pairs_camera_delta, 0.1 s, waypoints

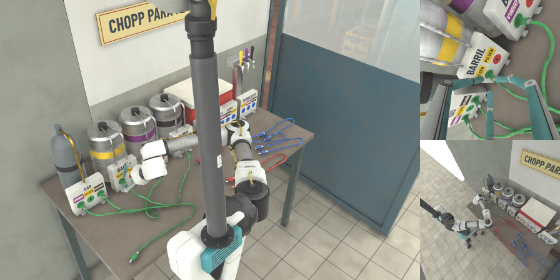R -363 177 1541, -55 24 80, 45 89 4, 34, tips 0 -24 200, 20 12 199, -21 12 199. Base. Camera 1973, 1 -79 -61

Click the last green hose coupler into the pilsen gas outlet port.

position x=+25 y=+29 z=-74 rotation rx=-2.0 ry=-21.2 rz=-25.4 grip=+1 thumb thumb_x=+0 thumb_y=+0 thumb_z=+0 index index_x=+0 index_y=+0 index_z=+0 middle middle_x=-1 middle_y=+0 middle_z=+0 | base forward=+0 left=+0 turn_left=+0.0
